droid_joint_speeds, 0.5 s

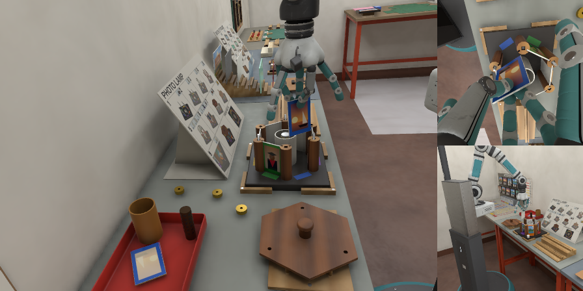R joints 42 10 130 -1 40 37, 349 -264 222, -1 -1 -100, 20 -98 1, 1, tips 0 -6 146, 89 -29 145, 6 8 147, -6 7 148, -91 -29 145. Torso joints 749. Base. Camera 608 387 502, -8 -87 -48, -98 15 -12

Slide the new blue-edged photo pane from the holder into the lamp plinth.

[-0.01, 0.04, 0.01, 0.01, -0.04, 0.01, 1.00, 0.000, 0.000, 0.000, 0.000, 0.000, 0.000, 0.000, 0.000, 0.000, 0.000, 0.000, 0.000, 0.000, 0.000, 0.000, 0.000, 0.000, 0.000, 0.000]
